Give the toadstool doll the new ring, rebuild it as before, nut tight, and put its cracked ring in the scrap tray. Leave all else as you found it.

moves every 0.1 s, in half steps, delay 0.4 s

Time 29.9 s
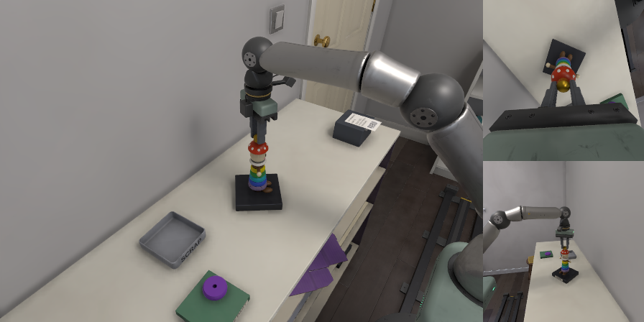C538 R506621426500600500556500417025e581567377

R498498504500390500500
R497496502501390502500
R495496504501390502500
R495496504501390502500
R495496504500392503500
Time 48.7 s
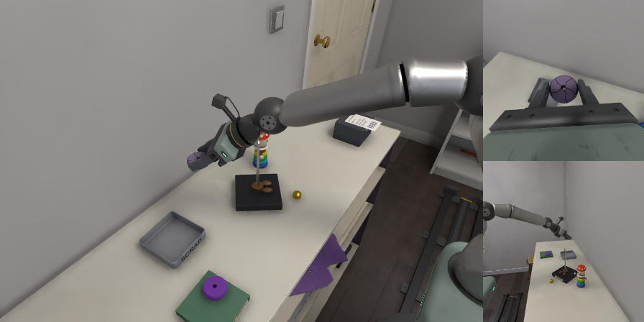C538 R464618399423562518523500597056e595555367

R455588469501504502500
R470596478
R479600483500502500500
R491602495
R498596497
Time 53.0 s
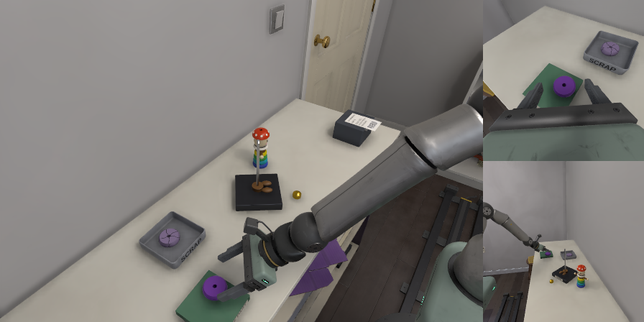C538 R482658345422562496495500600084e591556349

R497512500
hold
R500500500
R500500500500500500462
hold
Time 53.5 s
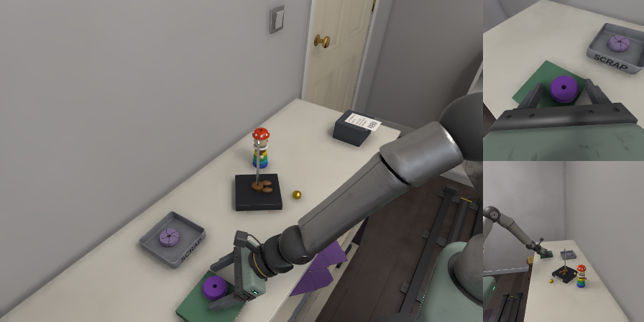C538 R477667344421562496495500600084e583562348

hold
hold
hold
hold
R500488500
R500470500
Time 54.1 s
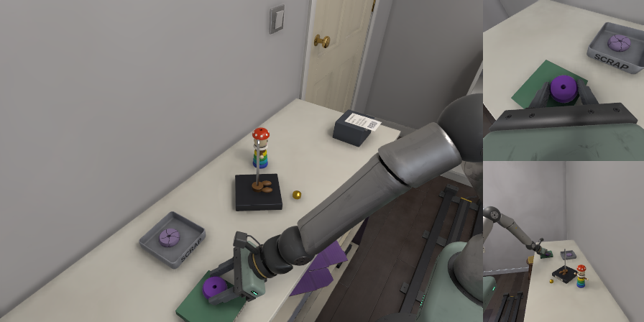C538 R477667344421562496495500600055e583562348

R501444502
R501420504
R505404514
R508398524
R512402539500502500500
R516410551500504500500
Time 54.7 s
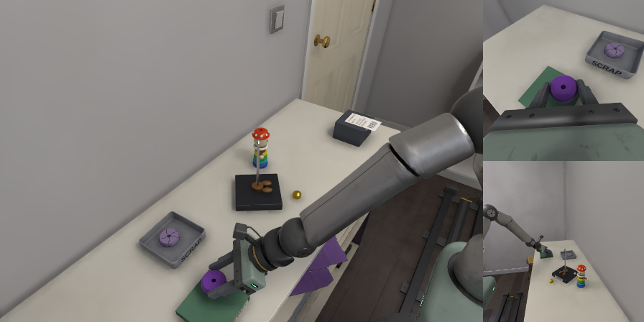C538 R477658344421562496495500600055e586559348

R520418565
R525428577500504500500
R528440585500504500500
R530450588500504500500e549490540
R530460598500506500500
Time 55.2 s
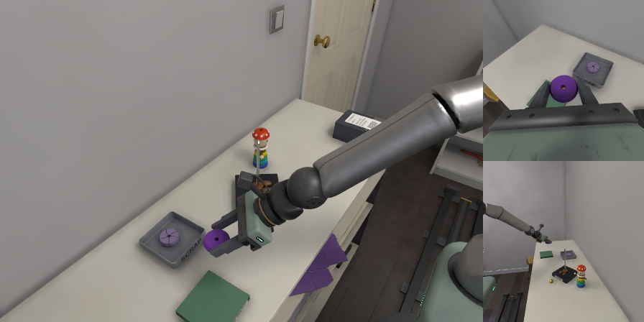C538 R481632354421562497497500600055e603550357

R530468598500506500500
R533476604500506500500
R535482604498506501500
R535488604500506500500
R534492605500506500500
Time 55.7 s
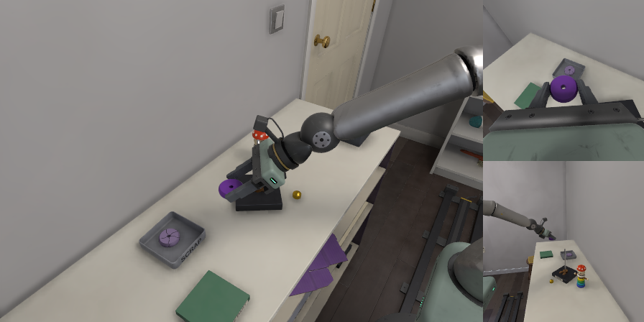C538 R488618378421562501501500600055e617546369

R533494604500506500500
R534498603500506500500
R530506591500506500500
R526512576501504502500
R517518548
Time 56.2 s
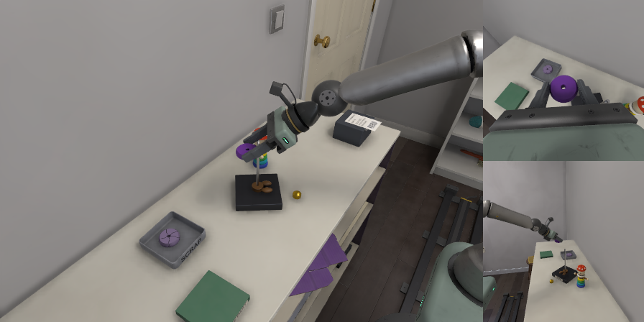C538 R498614407422562505506500600055e625547381

R507520522500502500500
R501514507
R501504502
hold
hold
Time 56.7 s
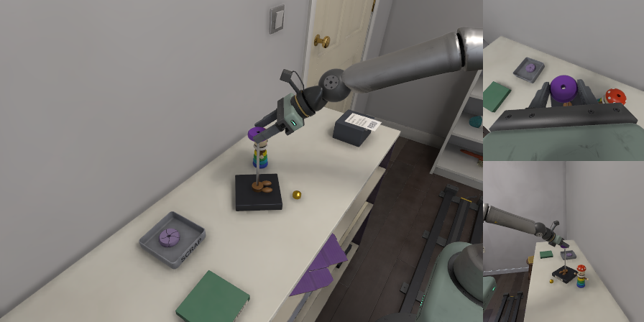C538 R504616426421561508510500600055e630550391

R500504500
R500510500
R500514500
R500516500
R500522500
R500534500
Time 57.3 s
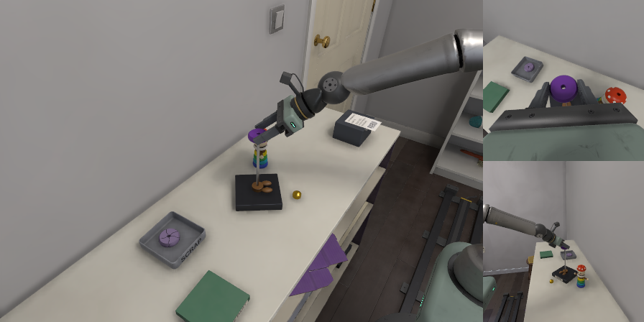C538 R504618427422562508510500599055e630550392

R500554500
R500572500
R500588500
R500598500
R500598500
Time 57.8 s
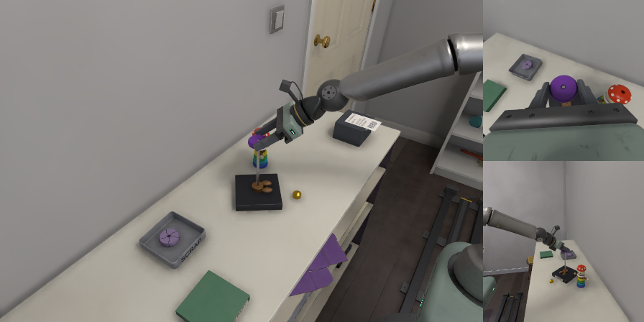C538 R504624427422562508510500599055e629552396

R502590499
R502572499
R500552500
R500532500
R500520500
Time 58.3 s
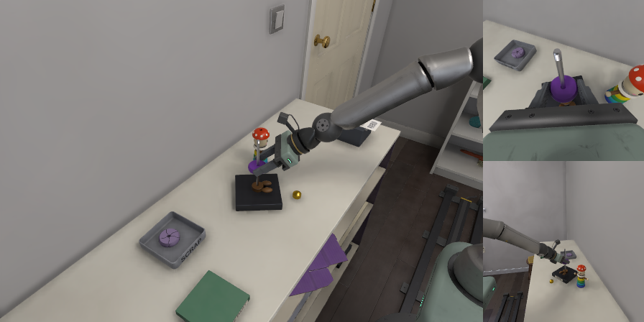C538 R504648427421561508510500599055e625562410

R500510500
R500504500500500500523
hold
hold
hold
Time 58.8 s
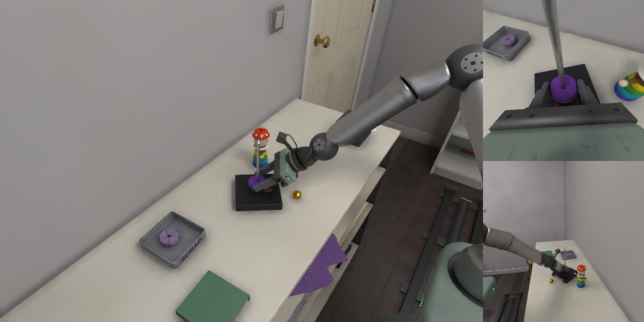C538 R504661427422561508510500599055e621569418

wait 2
R512494499
R526486498
R543476497
R553470497
R551474506
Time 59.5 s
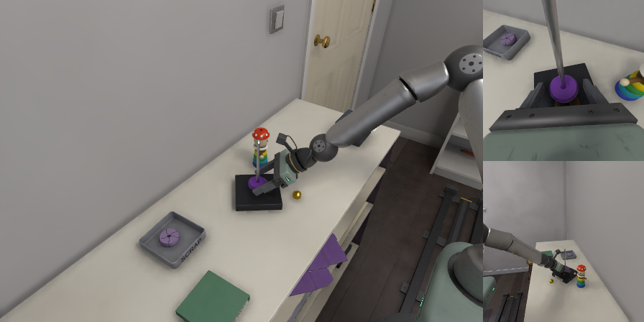C538 R504662427422561508510500599078e621569418

R539484521
R528496552
R521506580
R514516596
R509520599
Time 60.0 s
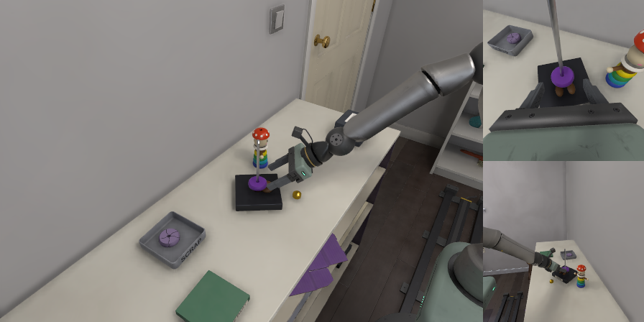C538 R516656427422561508510500599078e633564415

R508520598
R507518588
R504512560
R501506534
R501502517
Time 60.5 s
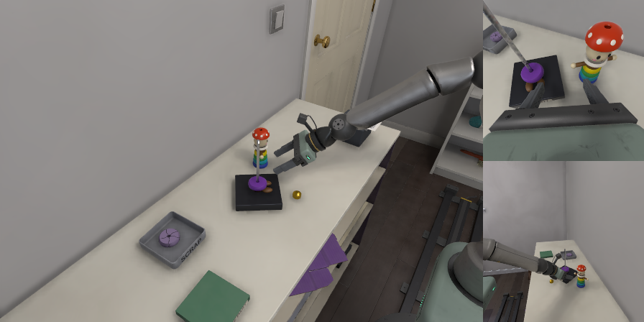C538 R521657448422562508510500599078e641573425

R501502507
R500502503
hold
hold
hold
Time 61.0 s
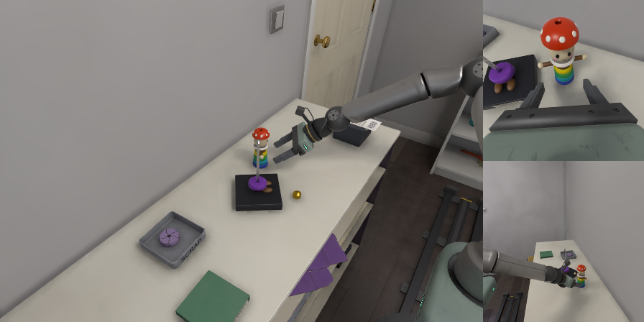C538 R522660462422562508510500599078e642580431

R493506501
R483514501
R468524502
R460530503
R455534504
R458534505
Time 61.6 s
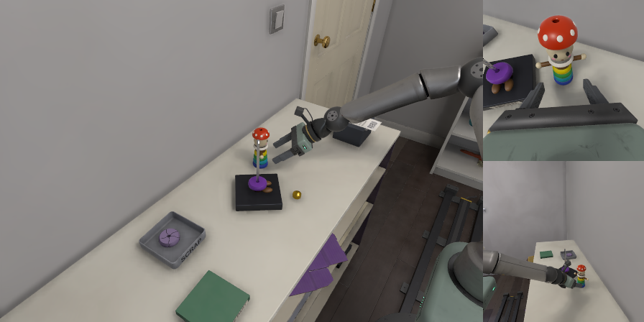C538 R521662463422562508510500599078e642581431

R467526503
R478518502
R490508500
hold
hold
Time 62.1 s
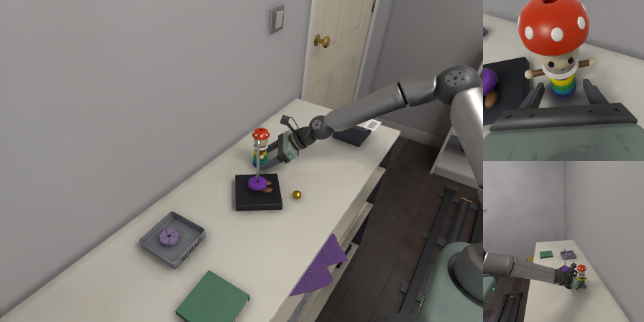C538 R510670464422562508510500599078e631588435

R500500500500500500465
hold
hold
hold
hold
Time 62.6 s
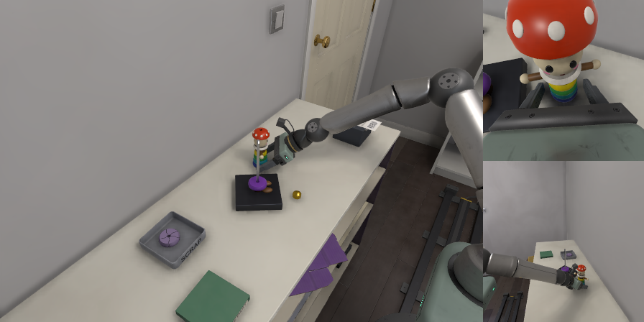C538 R508672464422562508510500599077e628590435

hold
R500492500
R500480500
R500460500
R500444500
R500424500
R500412497
R501406494
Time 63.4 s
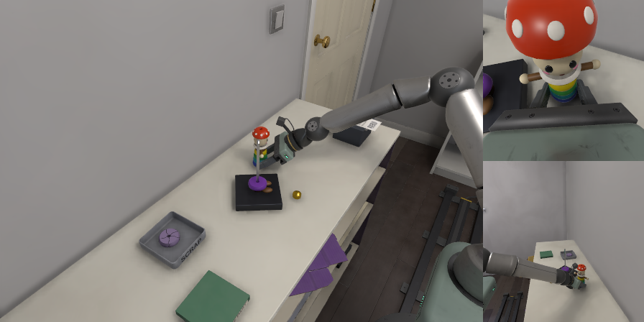C538 R508670464422562508510500599052e628588435

R498406491
R497406487
R498410481
R496412472e501452449
R496414465
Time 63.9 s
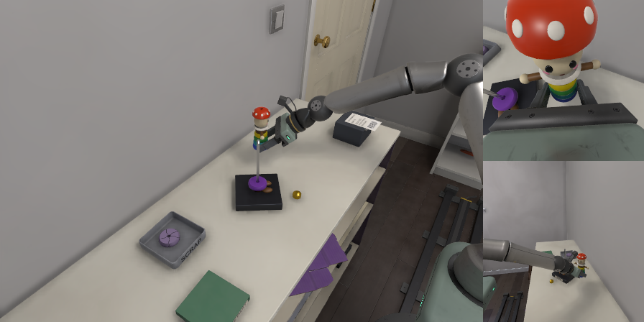C538 R508650463422562508510500599052e630576427

R494422454
R495434445
R492454435
R493470429
R493486422
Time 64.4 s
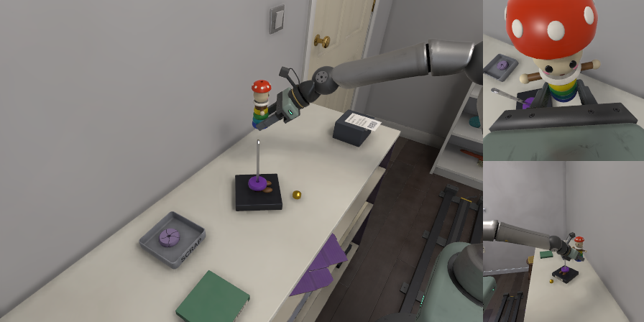C538 R507625457422562508510500599052e631563414

R493498419
R493508432
R494512449
R498514471
R500514487
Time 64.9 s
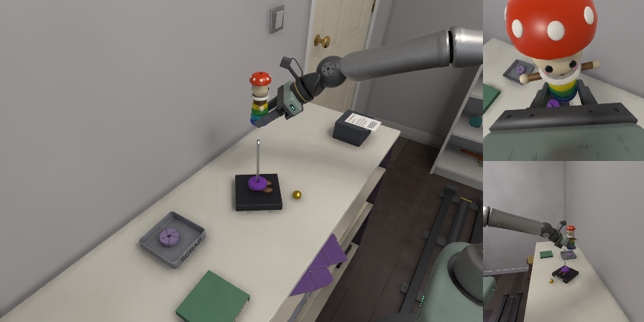C538 R505614439422562508510500599052e632554399

R500510497
hold
hold
R500498500
hold
